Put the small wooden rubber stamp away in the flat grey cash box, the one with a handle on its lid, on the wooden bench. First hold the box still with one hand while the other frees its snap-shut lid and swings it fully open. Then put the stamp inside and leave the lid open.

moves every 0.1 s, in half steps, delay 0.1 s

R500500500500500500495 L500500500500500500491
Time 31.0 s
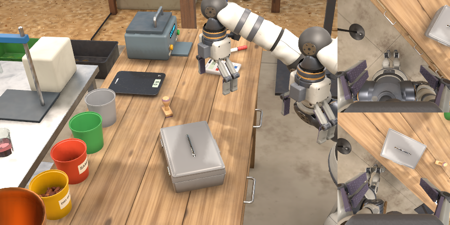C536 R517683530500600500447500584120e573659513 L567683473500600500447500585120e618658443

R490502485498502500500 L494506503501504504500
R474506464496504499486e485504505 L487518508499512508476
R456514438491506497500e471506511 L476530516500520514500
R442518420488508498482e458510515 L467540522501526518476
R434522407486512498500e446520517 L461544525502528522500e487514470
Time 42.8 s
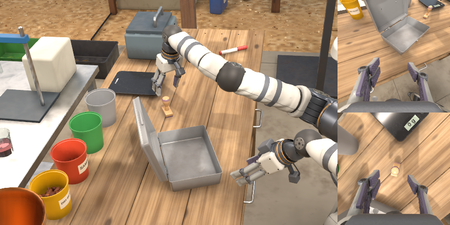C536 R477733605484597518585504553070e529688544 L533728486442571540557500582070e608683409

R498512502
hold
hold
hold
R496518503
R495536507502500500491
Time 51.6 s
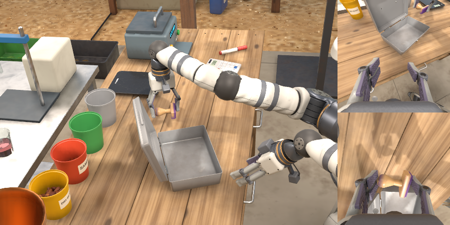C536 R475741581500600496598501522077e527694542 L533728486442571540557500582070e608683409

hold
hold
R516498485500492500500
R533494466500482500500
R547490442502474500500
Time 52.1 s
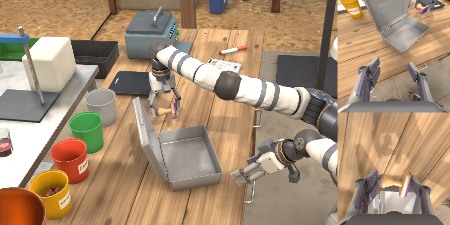C536 R476741581501600496597500524077e527694540 L533728486442571540557500582070e608683409

R551490427502470498500e527484406
R547492417500466498500e532488410
R539494415499464496500e535492419
R531496416499464496500e537494427
R526502421500464498500e534500438
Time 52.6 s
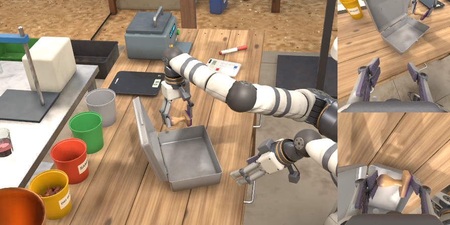C536 R488739563501600497587501549077e535689517 L533728486442571540557500582070e608683409

R519508430500462498500
R512514439500462498500
R508524452500464498500
R506534463498468500500
R504546475498480500500
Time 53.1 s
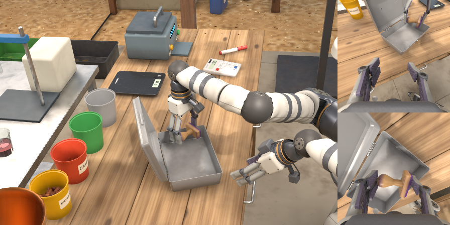C536 R492742546503600498567500574077e543690504 L533728486442571540557500582070e608683409

R501556484e499528482
R501554494e496528487
R500544498e498524488
R500530500
R500526500
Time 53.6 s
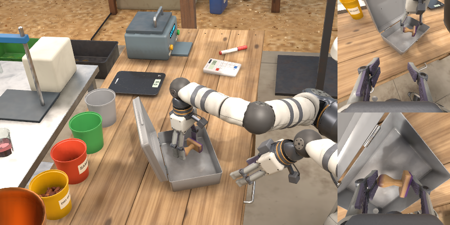C536 R493754542503600497561500580077e543695500 L533728486442571540557500582070e608683409

R500520500
R500512500
R500506500
hold
hold
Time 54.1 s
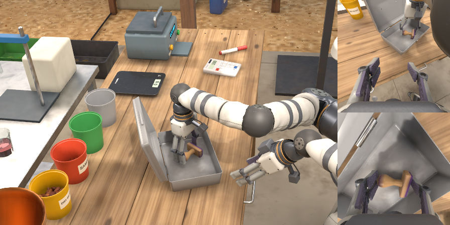C536 R493759542503600497561500580077e542697500 L533728486442571540557500582070e608683409

hold
R500498500502500500520
hold
R500500500500500500500
hold
hold
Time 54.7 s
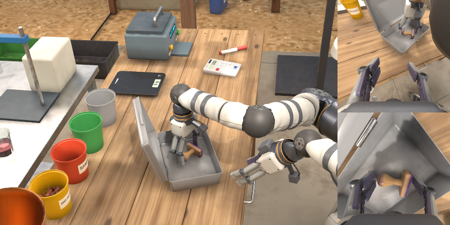C536 R493759542503600498561500580096e543697500 L533728486442571540557500582070e608683409

hold
R500488500
R500466502
R503438506
R508412513e507464515
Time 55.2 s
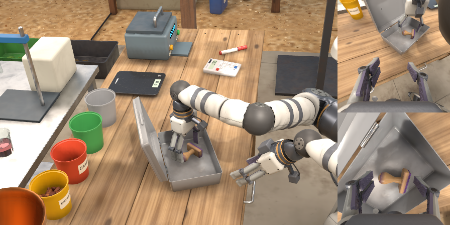C536 R493754542503600498561500580097e543696500 L533728486442571540557500582070e608683409

R516400524
R522400537
R530410550
R539420563e504456538
R539434565
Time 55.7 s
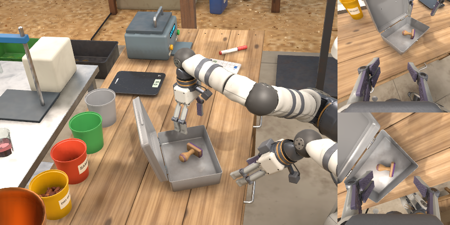C536 R498730551502600498561501580097e545684506 L533728486442571540557500582070e608683409

R536452559
R525472543
R514488522
hold
hold
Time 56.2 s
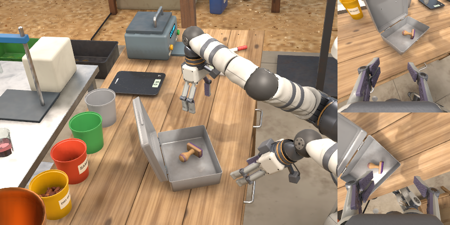C536 R505721562503600497561500580097e546676513 L533728486442571540557500582070e608683409

hold
hold
hold
hold
hold
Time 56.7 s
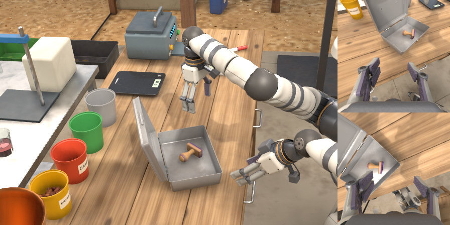C536 R505721562503600498561500580097e546677513 L533728486442571540557500582070e608683409

hold
hold
hold
hold
hold
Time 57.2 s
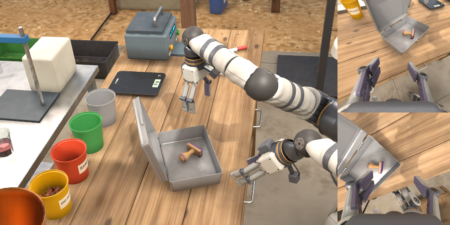C536 R505721562503600498561500580097e546677513 L533728486442571540557500582070e608683409

done
